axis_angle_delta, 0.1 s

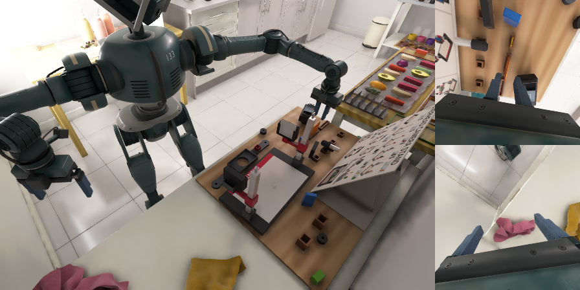R 350 -371 1018, 1 0 -100, 50 87 0, 110. L 411 589 896, 1 1 -100, -99 -14 -1, 27. Base. Camera 854 -231 1544, -59 39 -71, 55 84 0

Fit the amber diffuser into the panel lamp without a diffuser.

right position: 0.0 0.0 0.0
left position: 0.2 0.5 -1.5; rotation: 0.04 -0.04 1.00 1.1
base: 0.0 0.0 0.0
